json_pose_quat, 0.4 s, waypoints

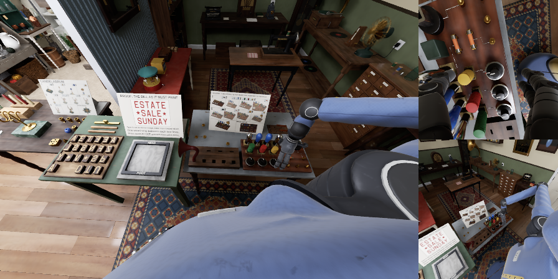R 365 -583 131, 0 -10 -99, -75 66 -7, 140, tips 0 -82 177, 15 81 179, -15 81 179. Base. Head -20 54. Camera 121 -35 881, 55 -19 -82, -34 -94 -1
{"arm": {"position": [0.365, -0.583, 0.131], "rotation": [0.019, 0.412, -0.910, 0.047], "gripper": 0.140, "thumb": [0.000, -0.082, 0.177], "index": [0.015, 0.081, 0.179], "middle": [-0.015, 0.081, 0.179]}, "base": [0.000, 0.000, 0.000], "head": [-0.350, 0.950]}

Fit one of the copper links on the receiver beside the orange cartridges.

{"arm": {"position": [0.379, -0.622, 0.137], "rotation": [0.020, 0.412, -0.910, 0.048], "gripper": 0.116, "thumb": [0.000, -0.071, 0.177], "index": [0.015, 0.064, 0.178], "middle": [-0.015, 0.063, 0.178]}}
